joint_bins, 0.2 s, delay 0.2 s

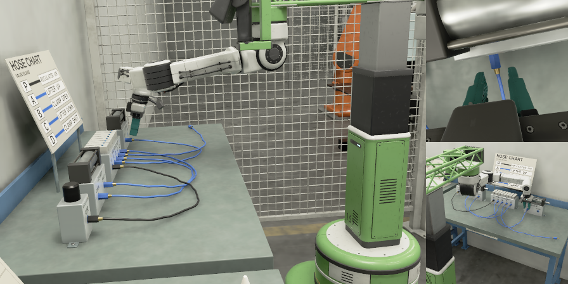R joints -13 82 93 88 -68 -81 -72, 816 -281 80, 26 -3 -96, -7 -100 1, 31. Torso joints 437. Base. Camera 699 1476 503, -11 -96 -27, -99 13 -4

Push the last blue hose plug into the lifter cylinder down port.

143 130 129 133 126 130 137 85 127 128 128 128
